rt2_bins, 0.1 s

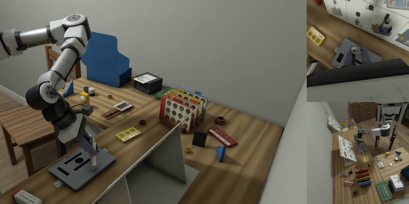R 602 -354 99, 56 -13 -82, -22 -98 0, 17. Base. Camera 552 -963 606, 32 82 -48, 95 -31 9

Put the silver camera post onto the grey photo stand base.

0 127 128 127 128 128 128 255 128 128 128
